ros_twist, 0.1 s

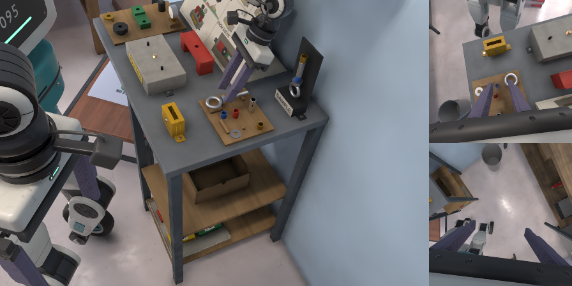R 376 -285 334, 0 0 -100, 0 -100 0, 128. L 467 298 91, -32 -25 -91, -56 83 -3, 40. Base. Camera 599 -476 831, -12 62 -77, 96 26 6

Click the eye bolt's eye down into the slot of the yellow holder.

right_twist: {linear: {x: 0.000, y: 0.000, z: 0.000}, angular: {x: 0.00, y: 0.00, z: 0.00}}
right_gripper: {position: 0.128}
left_twist: {linear: {x: 0.017, y: 0.133, z: -0.102}, angular: {x: -0.04, y: 0.18, z: 0.29}}
left_gripper: {position: 0.040}
cmd_vel: {linear: {x: 0.000, y: 0.000}, angular: {z: 0.00}}
